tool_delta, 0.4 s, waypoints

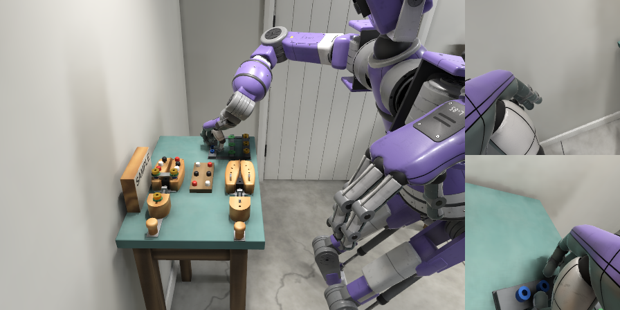R -68 563 963, -4 100 4, -70 -6 71, 11, tips 17 28 107, 18 66 108, 6 43 74, -10 41 66. L 172 241 266, 0 100 0, 99 0 17, 96, tips 15 12 123, 21 -106 124, 4 -106 125, -13 -107 122. Base. Camera 573, 0 52 85, 100 0 0

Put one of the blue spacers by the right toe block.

R500499502t500500500i500500500m500500500r500500500 L500500500 B500500500
